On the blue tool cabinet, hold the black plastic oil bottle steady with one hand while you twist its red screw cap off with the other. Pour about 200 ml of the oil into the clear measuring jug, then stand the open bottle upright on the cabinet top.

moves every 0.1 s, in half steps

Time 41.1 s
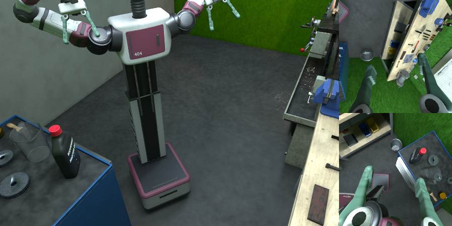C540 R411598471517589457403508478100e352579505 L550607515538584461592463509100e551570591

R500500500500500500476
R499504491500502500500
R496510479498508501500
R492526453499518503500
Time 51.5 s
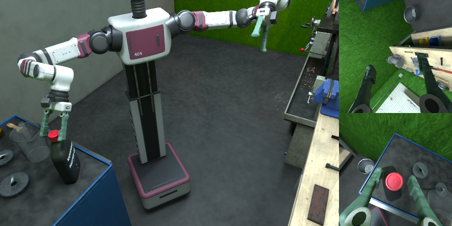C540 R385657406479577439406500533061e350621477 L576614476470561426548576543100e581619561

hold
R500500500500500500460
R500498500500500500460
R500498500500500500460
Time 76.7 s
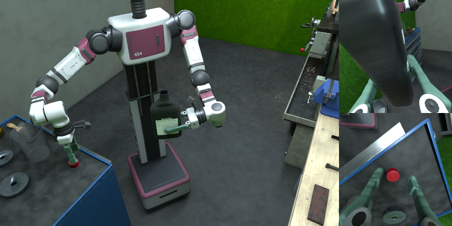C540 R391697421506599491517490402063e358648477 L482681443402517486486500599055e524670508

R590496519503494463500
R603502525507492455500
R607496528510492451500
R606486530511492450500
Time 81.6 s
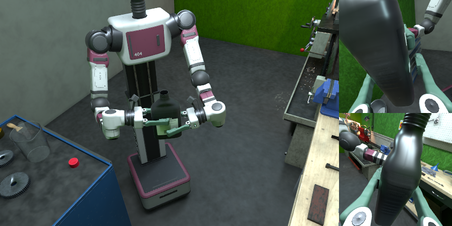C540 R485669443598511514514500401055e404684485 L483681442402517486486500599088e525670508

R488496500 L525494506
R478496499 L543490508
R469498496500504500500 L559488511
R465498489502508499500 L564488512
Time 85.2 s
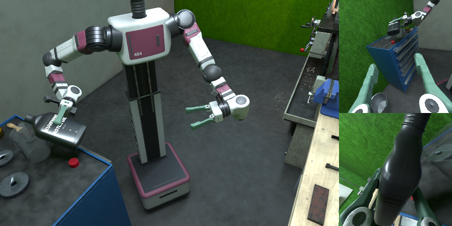C540 R375670432498505400456589505055e344647533 L507677446402517486486500599088e539664509

hold
hold
L504500502
R505494504
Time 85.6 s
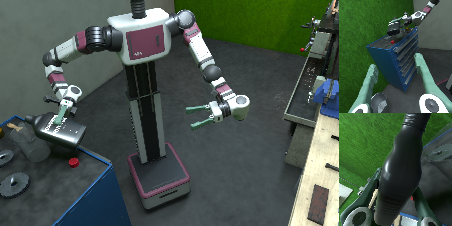C540 R375670432498505400455589505055e344647533 L507677446402517486486500599088e539663509

L504500502
hold
hold
R503494501499500491500
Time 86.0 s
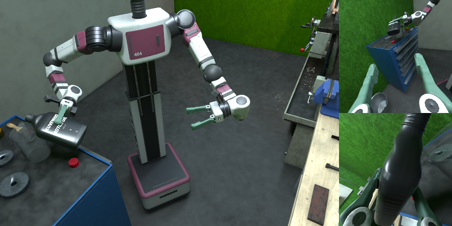C540 R375670432498505400455589505055e345647533 L507677446402517486486500599088e539663509

R504490500498502485500
R507486500496502479500
R507486500495500473500
R507484500495500473500
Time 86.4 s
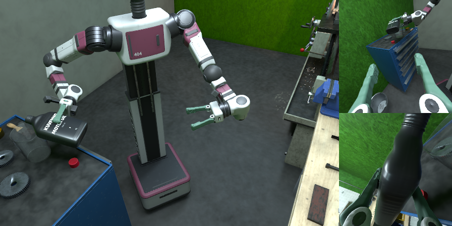C540 R376668431497503400470595504055e345647532 L507677446402517486486500599088e539663509

R506484501498500478500
R506482501497500480500
R504484502496500482500
R504486502497500483500
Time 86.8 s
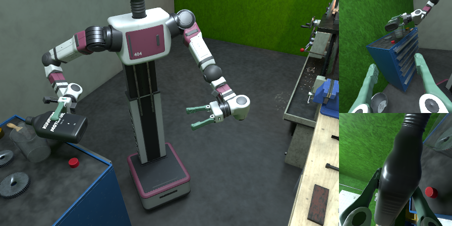C540 R377665431498502400485599502055e344646531 L507677446402517486486500599088e539663509

R504486502496500486500
R504488502498500489500
R504490502497500492500
hold
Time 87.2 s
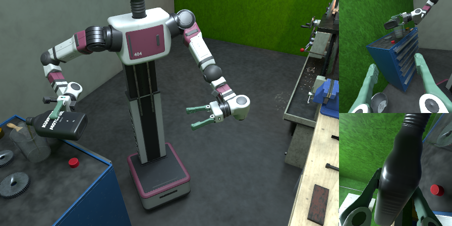C540 R378663431498501400494600501055e343645531 L507677446402517486486500599088e539663509

hold
hold
hold
hold
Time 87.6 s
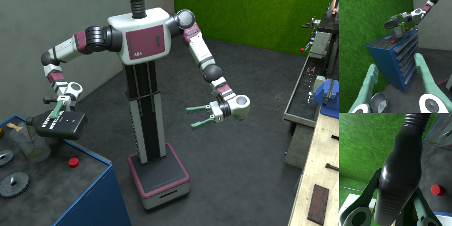C540 R378663431498500400494600500055e343645531 L507677446402517486486500599088e539663509

R501498502
hold
R501498502
hold
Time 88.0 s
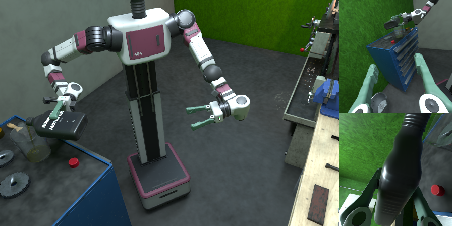C540 R377664431498500400494600500055e344645531 L507677446402517486486500599088e539663509

hold
hold
hold
hold
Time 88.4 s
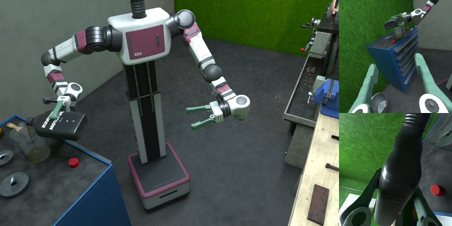C540 R377664431498500400494600500055e344645531 L507677446402517486486500599088e539663509

hold
hold
hold
R501496502500500500500
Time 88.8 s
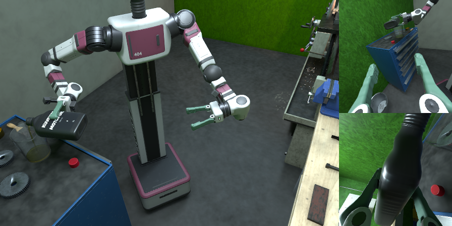C540 R377664431498500400494600500055e344645531 L507677446402517486486500599088e539663509

R501500502500500504500
R501504502501500509500
R499510503502500518500
R498514504504500528500
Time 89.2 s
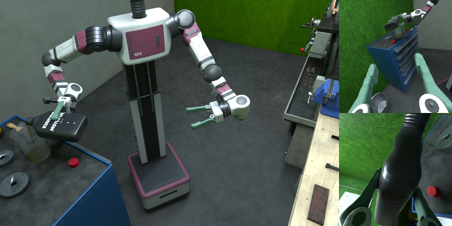C540 R377665431498502400485599502055e344646531 L507677446402517486486500599088e539663509

R495516503504498533500
R493514504504498533500
R495512503504500533500
R495510503502502534500
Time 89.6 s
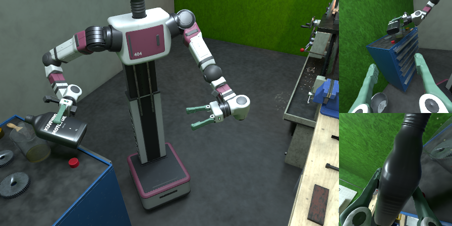C540 R376669431498505400459591506055e344647532 L507677446402517486486500599088e539663509

R498504501501500532500
R503500501503498531500
R508498502504500533500
R513496501504500533500
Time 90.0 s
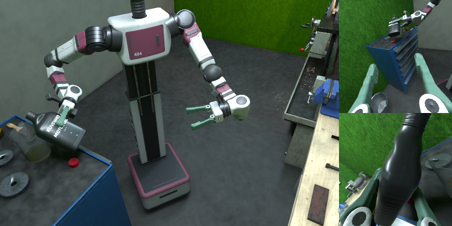C540 R376671431496507400436577508055e346649533 L507677446402517486486500599088e539663509

R517494501501500532500
R519492500501500532500
R515492493504500533500
R510492482504498533500
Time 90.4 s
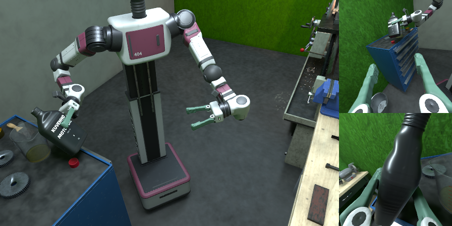C540 R379670430494509401418557511055e350656535 L507677446402517486486500599088e539663509

R502496454502498529500
R495500428501500528500
R492502411503500527500
R491504407504500526500
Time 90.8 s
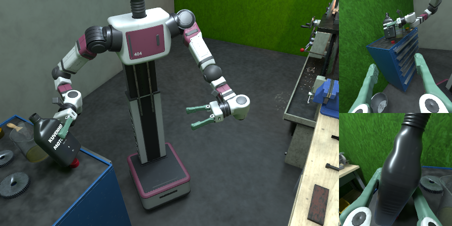C540 R378670416492510401408537511055e353663523 L507677446402517486486500599088e539663509

R490502409503500527500
R490500412503500527500
R490500412503500527500
R491502414503500527500
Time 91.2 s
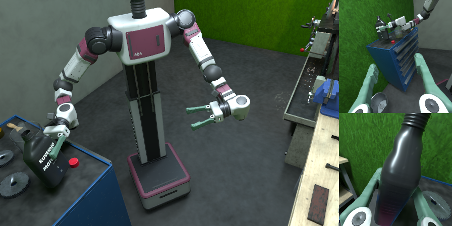C540 R375672395490510401402516512055e360669505 L507677446403518486486500599088e539663509

R491506421503500524500
R492514434503500520500
R494530461501500513500
R498540489
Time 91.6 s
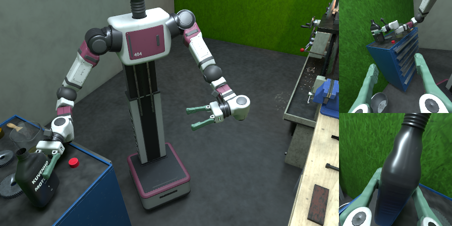C540 R374676379488510401401501512055e367672493 L507677446403517486486500599088e539663509

R499538503
R499528506
R499516506
R499508503
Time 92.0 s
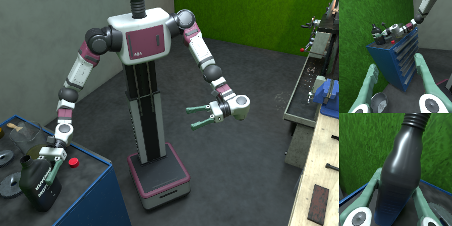C540 R373684380488510401401501512055e369672493 L507677446402517486486500599088e539663509

hold
hold
hold
hold
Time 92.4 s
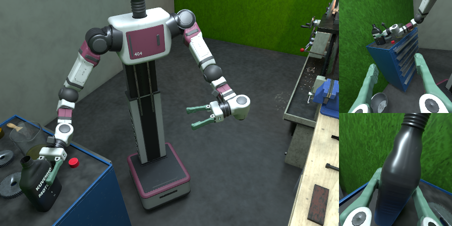C540 R373684380488511401401501512055e369672492 L507677446402517486486500599088e539663509

R500498500499500498500
hold
hold
hold
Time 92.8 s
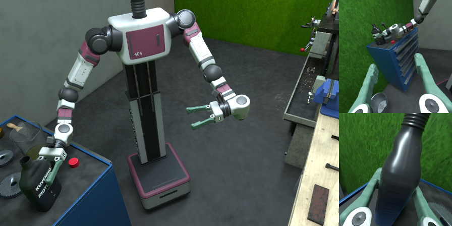C540 R373684380488511401401501512055e369672492 L507677446402517486486500599088e539663509

R501500502498500501533
hold
hold
R500500500
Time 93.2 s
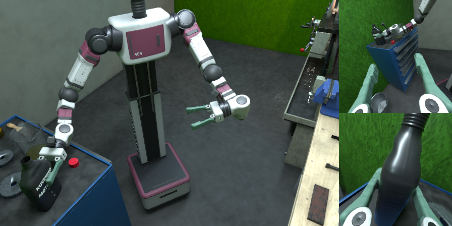C540 R373684380488511401401501512056e369672492 L507677446402517486486500599088e539663509

hold
hold
hold
hold
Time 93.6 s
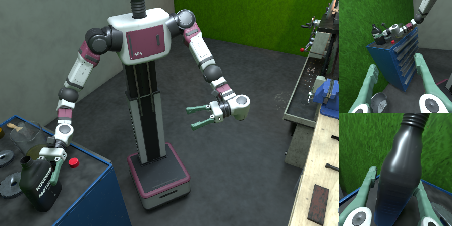C540 R373684380488510401401501512088e369672492 L507677446402517486486500599088e539663509

hold
hold
R499498503
R501496509501500502500
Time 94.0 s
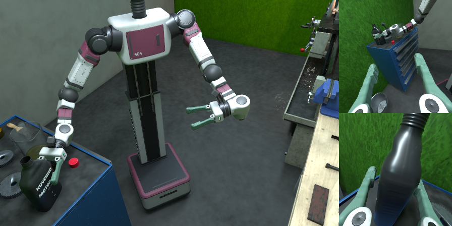C540 R373684380488510401401501512088e368672492 L507677446402517486486500599088e539663509

R503488520
R506476539
R508468554
R508464559
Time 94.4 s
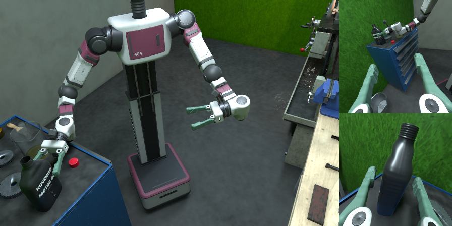C540 R374679388488511401401500512088e365672500 L507677446402517486486500599088e539663509

R508462559
R507464557
R506470548
R505478530 L500500500
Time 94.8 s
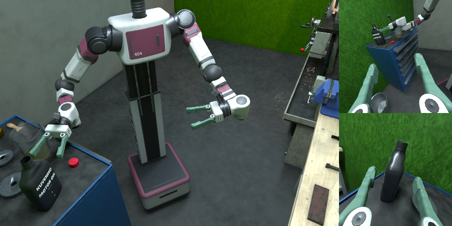C540 R376672400488511401401500512088e359669510 L507677446402517486486500599088e539663509

R502488515
hold
hold
hold
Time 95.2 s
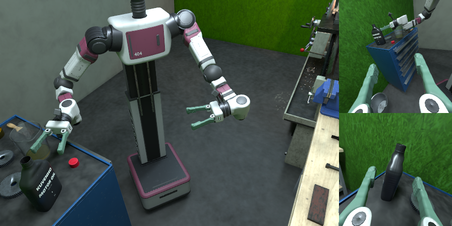C540 R376670402488511401401500512088e358668511 L507677446402517486486500599088e539663509

hold
hold
R499500498
hold
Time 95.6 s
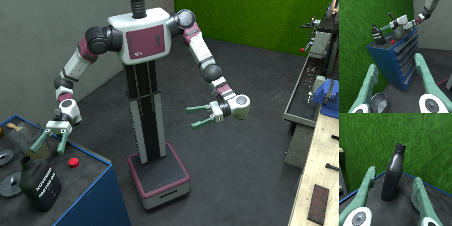C540 R376670402488511401401500512088e358668511 L507677446402517486486500599088e539663509

hold
hold
R498504497500500500492
R498508489
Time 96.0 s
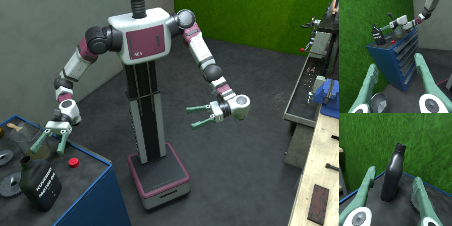C540 R376671401488511401401500512088e358669510 L507677446402517486486500599088e539663509

R497520473
R493530459
R493534450501500502500
R493536450501500502495
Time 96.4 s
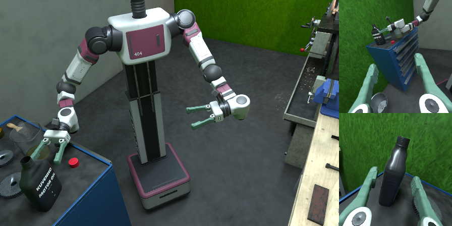C540 R375676393488510401401500512080e363672504 L507677446402517486486500599088e539663509

R493532455
R493524459
R494518464
R495516470
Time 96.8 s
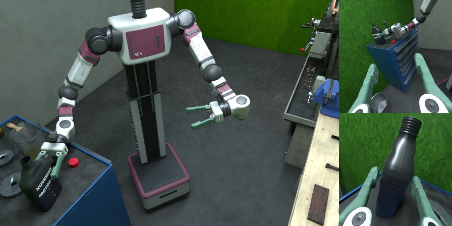C540 R373682383487510401401499513078e367673496 L507677446402517486486500599088e539663509

R496510479
R498504489
hold
R500500500
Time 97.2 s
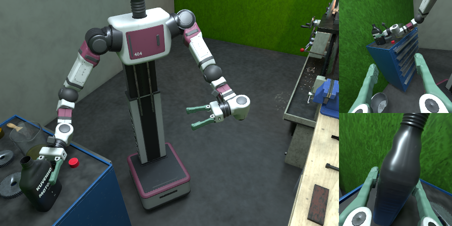C540 R373684380488511401401499512078e368672493 L507677446402517486486500599088e539663509

R500498500500498500470
hold
hold
hold
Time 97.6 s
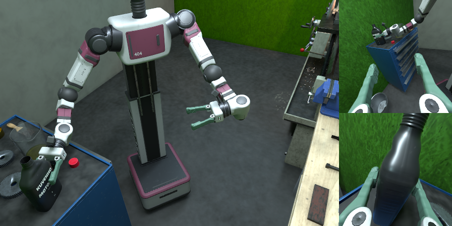C540 R373684380488511401401499512074e368672493 L507677446402517486486500599088e539663509

hold
hold
hold
hold
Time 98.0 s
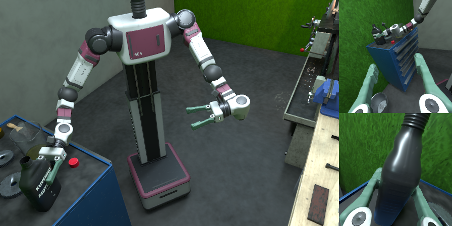C540 R373684380488511401401499512056e368672493 L507677446402517486486500599088e539663509

hold
hold
hold
R500500500500500500490
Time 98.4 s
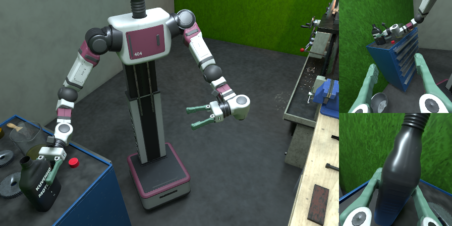C540 R373684380488511401401499512055e368672493 L507677446402517486486500599088e539663509

hold
hold
hold
hold
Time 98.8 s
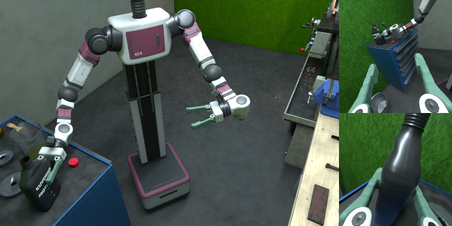C540 R373684380488511401401499512055e368672493 L507677446402517486486500599088e539663509

hold
hold
R502494499
R502482499499502498500
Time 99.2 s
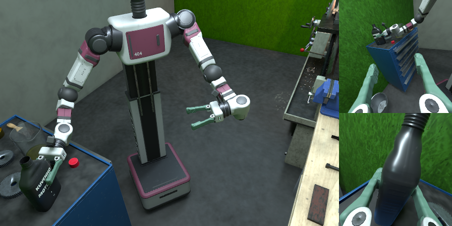C540 R373684380488511401401499512055e368672493 L507677446402517486486500599088e539663509

R503458501
R504438507498502497500
R507444531497500492500
R511462555496500486500
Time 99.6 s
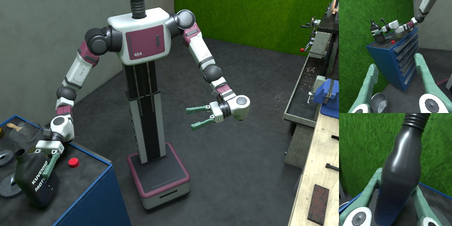C540 R373675382488512401401503512055e365671495 L507677446402517486486500599088e539663509

R510476569496500482500
R510486576494500480500
R511490578493500478500
R513490577495500477500
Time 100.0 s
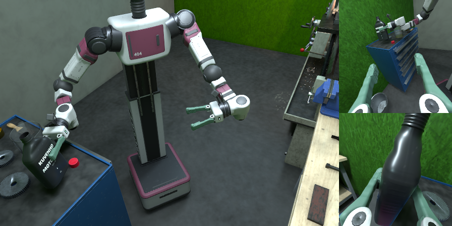C540 R375672398490511401403519512055e358668508 L507677446402517487486500599088e539663509

R514490579495500477500
R512490580495502477500
R511490578495502477500
R511492578493500478500
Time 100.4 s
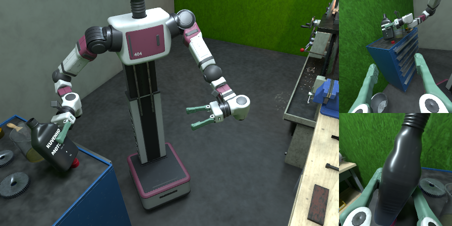C540 R378671415491511401408536512055e354664523 L507677446402517487486500599088e539663509

R512492575493500478500
R510492569496500479500
R509494549496500486500
R507496526497500492500
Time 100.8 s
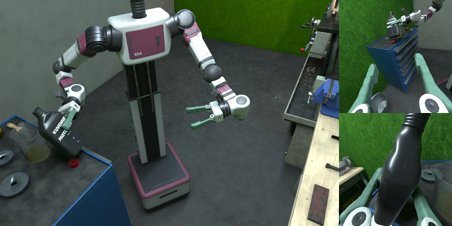C540 R379670430493510401413549511055e352659535 L507677446402517486486500599088e539663509

R504496510
hold
hold
hold
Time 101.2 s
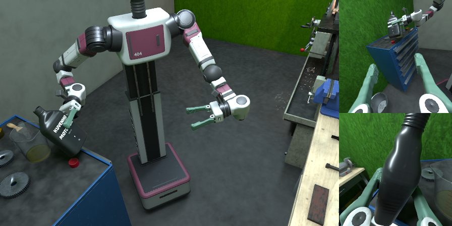C540 R380670430493510401414550511055e352659536 L507677446402517486486500599088e539663509

hold
hold
R502496503
R503496505
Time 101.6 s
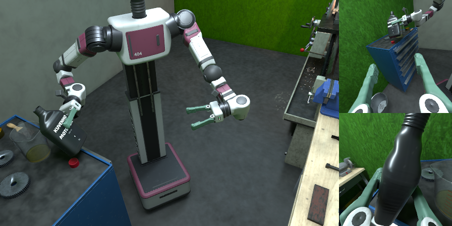C540 R380669431493510401414550511055e352659536 L507677446402517486486500599088e539663509

hold
hold
hold
R499498503497500495500
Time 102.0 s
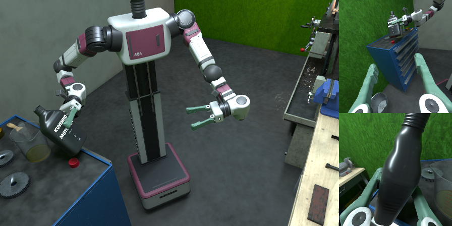C540 R380669431493510401414550511055e352659536 L507677446402517486486500599088e539663509

R497498502495500489500
R492500503496500479500
R488502503496498472500
R488502503494498468500
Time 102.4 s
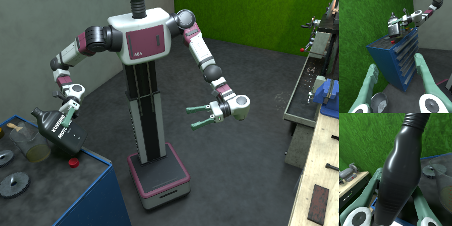C540 R378670431495508400422562509055e349654535 L507677446402517486486500599088e539663509

R486502504495500465500
R488498503497502464500
R492496503497502464500
R497494502495500465500
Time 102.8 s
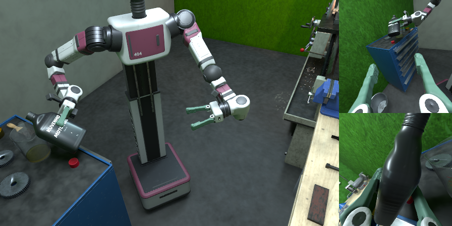C540 R375671431496506400441581507055e346649533 L507677446402517486486500599088e539663509

R501492502495500465500
R504488502495500465500
R506484501495500465500
R507484503496500467500
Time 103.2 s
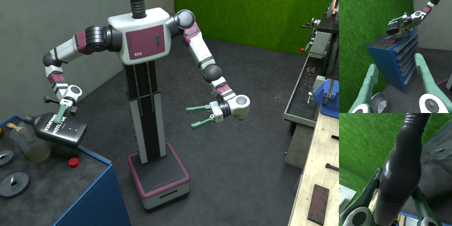C540 R376669431498503400464593504055e344647532 L507677446402517486486500599088e539663509

R508484502496500472500
R506484501495500477500
R506486501496500482500
R504486502497500483500
